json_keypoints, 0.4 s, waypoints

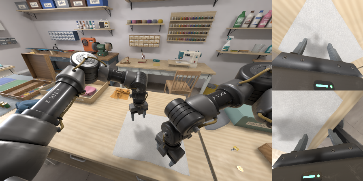R 343 -71 949, 0 0 -100, -70 -71 0, 69. L 532 98 948, 0 0 -100, 53 -85 0, 69. Base. Camera 137 20 1449, 80 19 -57, 23 -97 0
{"right": {"points": [343.7, -70.7, 1068.8, 374.6, -39.0, 948.7, 312.1, -102.4, 948.9]}, "left": {"points": [532.4, 97.6, 1068.2, 555.5, 60.0, 948.0, 508.1, 135.4, 948.3]}, "base": [0.0, 0.0, 0.000]}

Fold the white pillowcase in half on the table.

{"right": {"points": [341.7, -42.1, 1064.7, 363.6, 0.0, 944.5, 319.4, -85.3, 944.9]}, "left": {"points": [566.9, 62.9, 1064.3, 583.1, 17.6, 944.3, 550.9, 108.1, 944.2]}, "base": [0.1, 0.0, 0.000]}
